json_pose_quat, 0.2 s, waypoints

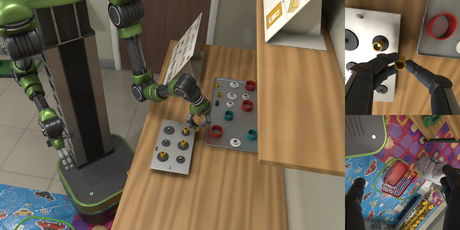R 174 -219 686, 34 0 -94, 94 0 34, 126, tips 0 -75 146, 12 74 147, -12 74 147. L 519 312 930, 1 1 -100, 69 72 1, 9, tips 0 12 145, 12 -14 147, -12 -13 146. Base. Camera 1244 -374 2012, -56 42 -72, 57 82 3
{"right": {"position": [0.174, -0.219, 0.686], "rotation": [0.124, 0.696, 0.696, 0.122], "gripper": 0.126, "thumb": [0.000, -0.075, 0.146], "index": [0.012, 0.074, 0.147], "middle": [-0.012, 0.074, 0.147]}, "left": {"position": [0.519, 0.312, 0.930], "rotation": [0.003, 0.374, 0.928, 0.004], "gripper": 0.009, "thumb": [0.000, 0.012, 0.145], "index": [0.012, -0.014, 0.147], "middle": [-0.012, -0.013, 0.146]}, "base": [0.000, 0.000, 0.000]}

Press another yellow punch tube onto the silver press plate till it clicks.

{"right": {"position": [0.174, -0.219, 0.687]}, "left": {"position": [0.499, 0.250, 0.929], "rotation": [0.002, 0.406, 0.914, 0.000], "gripper": 0.000, "thumb": [0.000, 0.004, 0.142], "index": [0.012, -0.005, 0.144], "middle": [-0.012, -0.008, 0.144]}}
